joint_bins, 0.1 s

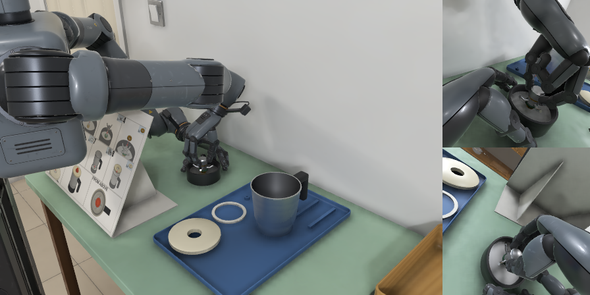R joints 83 0 -84 57 118 -93 -118, 426 137 62, 0 0 -100, -99 -13 0, 18, tips 18 29 123, 25 63 124, 6 64 124, -14 43 56. L joints 49 76 -106 103 36 35 79, 437 167 20, -27 -79 -56, -92 38 -9, 96, tips 17 13 122, 29 -106 123, 6 -107 124, -13 -40 67. Torso joints 676. Base. Camera 140 -845 618, 29 84 -45, 94 -35 -4

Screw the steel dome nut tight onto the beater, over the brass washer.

128 128 128 128 128 128 128 9 128 128 128 128 128 128 128 128 128 128 128 128 127 128 129 129 128 127 127 255 128 128 128 128 128 128 128 128 128 128 128 128 128 128 128 128
